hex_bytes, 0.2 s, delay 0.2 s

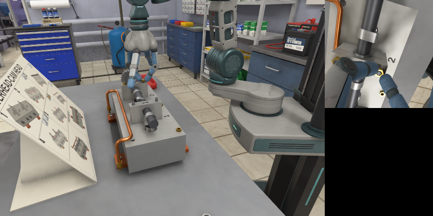R -76 236 691, 0 100 0, 98 0 -20, 9, tips 0 -14 158, 124 0 138, 0 14 158, -124 0 138. Base. Camera 413, -1 47 88, 100 3 0

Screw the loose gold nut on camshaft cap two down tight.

800800800802800880FFF80092C71D7B1800842800655676844800847800800800
